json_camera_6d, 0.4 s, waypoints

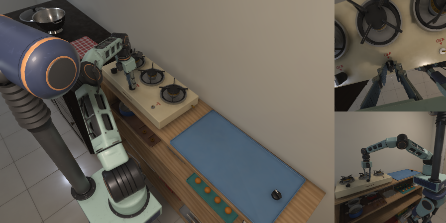R -199 -159 1268, 7 60 79, 65 57 -49, 24. Base. Camera 980, 1 -65 -76
{"arm": {"position": [-0.199, -0.159, 1.268], "rotation": [0.752, -0.556, 0.353, 0.655, 0.572, -0.495], "gripper": 0.024}, "base": [0.000, 0.000, 0.000]}

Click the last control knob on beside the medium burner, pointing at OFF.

{"arm": {"position": [-0.180, -0.176, 1.227], "rotation": [0.735, -0.572, 0.364, 0.674, 0.560, -0.482], "gripper": 0.024}, "base": [0.000, 0.000, 0.000]}
